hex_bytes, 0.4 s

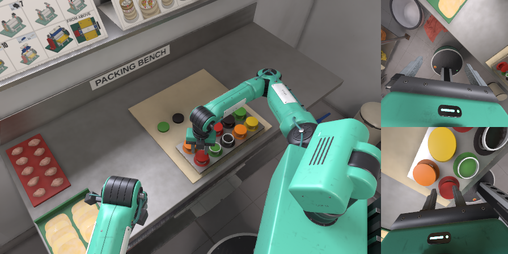R 66 1004 642, 0 100 0, 100 0 -9, 41. L -135 823 277, 0 100 0, 35 0 94, 110. Base. Camera 1083, 2 80 60, 100 -3 0

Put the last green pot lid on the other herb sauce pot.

A9B4F17BB7ED7F88025247F58017FB800800800000800800800
